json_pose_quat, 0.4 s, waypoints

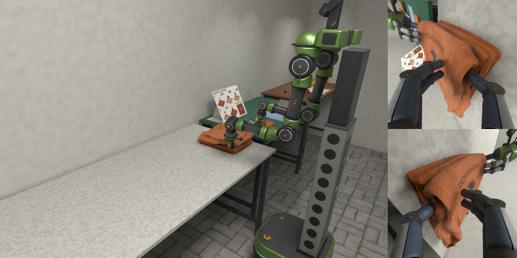R 506 -99 894, 21 81 -54, -2 56 83, 32, tips 0 -25 146, 12 24 147, -12 24 147. L 503 123 895, 27 -79 -55, -2 56 -83, 32, tips 0 25 146, 12 -24 147, -12 -24 147. Base. Camera -377 1723 1670, 57 -74 -36, -79 -62 3
{"right": {"position": [0.506, -0.099, 0.894], "rotation": [0.098, 0.044, 0.877, 0.469], "gripper": 0.032, "thumb": [0.000, -0.025, 0.146], "index": [0.012, 0.024, 0.147], "middle": [-0.012, 0.024, 0.147]}, "left": {"position": [0.503, 0.123, 0.895], "rotation": [0.117, -0.075, 0.876, -0.462], "gripper": 0.032, "thumb": [0.000, 0.025, 0.146], "index": [0.012, -0.024, 0.147], "middle": [-0.012, -0.024, 0.147]}, "base": [0.000, 0.000, 0.000]}

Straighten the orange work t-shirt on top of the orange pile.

{"right": {"position": [0.511, -0.107, 0.898], "gripper": 0.042, "thumb": [0.000, -0.030, 0.146], "index": [0.012, 0.028, 0.147], "middle": [-0.012, 0.029, 0.147]}, "left": {"position": [0.507, 0.132, 0.899], "gripper": 0.042, "thumb": [0.000, 0.030, 0.146], "index": [0.012, -0.029, 0.147], "middle": [-0.012, -0.029, 0.147]}}
